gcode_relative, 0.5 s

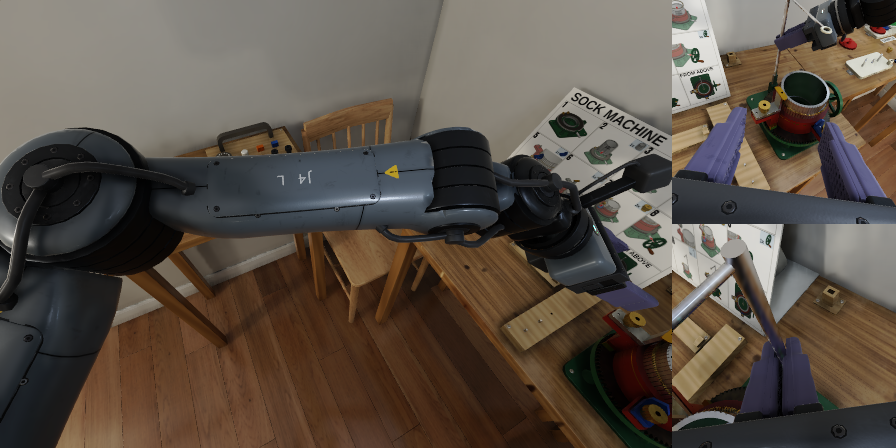R 429 -633 190, 75 -15 -64, -19 -98 0, 7. L 434 -323 309, -5 -87 -49, -100 6 1, 64. Base. Camera 234 8 625, 60 7 -80, 11 -99 0

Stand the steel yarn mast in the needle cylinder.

T1 G91 G1 X0.1 Y0.1 Z-21.3 A0.0 B0.0 C0.0 S0.3
